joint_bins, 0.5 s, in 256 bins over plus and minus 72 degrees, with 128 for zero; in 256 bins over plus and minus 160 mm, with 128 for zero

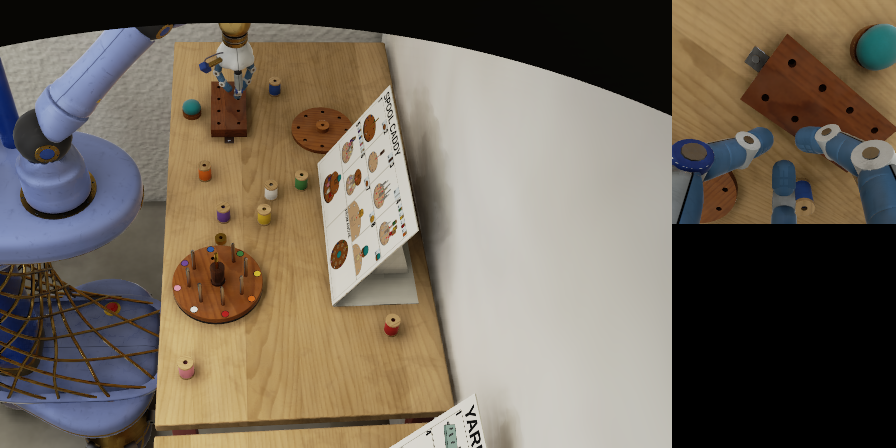R joints -17 41 35 92 -27 56 -38, 439 335 122, 0 0 -100, -16 99 0, 20, tips 0 -18 147, 16 9 147, -15 9 147. Torso joints 533. Base. Camera 482 -1202 1512, 10 62 -78, 100 -7 7

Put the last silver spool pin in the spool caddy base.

107 146 126 93 125 144 131 35 128 128 128 128 128 128 128 128 128 128 128 128 128
